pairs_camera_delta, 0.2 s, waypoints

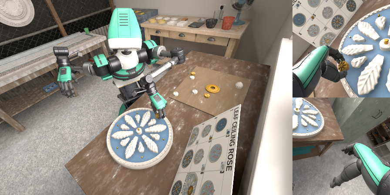R -432 -52 805, 11 71 69, 11 69 -72, 96, tips 15 -12 123, 21 106 124, 4 107 126, -12 107 121, -28 104 102. L 71 104 795, 9 73 68, -61 -50 61, 28, tips 14 -26 124, 24 -68 125, 6 -69 125, -10 -43 56, -22 -42 51. Base. Camera 1486, -10 -73 -68

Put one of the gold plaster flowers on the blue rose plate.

R: position x=+0 y=+0 z=+0 thumb thumb_x=+0 thumb_y=+0 thumb_z=+0 index index_x=+0 index_y=+0 index_z=+0 middle middle_x=+0 middle_y=+0 middle_z=+0 ring ring_x=+0 ring_y=+0 ring_z=+0 little little_x=+0 little_y=-1 little_z=+0 | L: position x=+0 y=+4 z=+5 grip=-15 thumb thumb_x=+3 thumb_y=-27 thumb_z=-9 index index_x=-2 index_y=+15 index_z=-4 middle middle_x=+0 middle_y=+15 middle_z=-6 ring ring_x=+0 ring_y=+1 ring_z=+0 little little_x=+1 little_y=+0 little_z=+0 | base forward=+0 left=+0 turn_left=+0.0
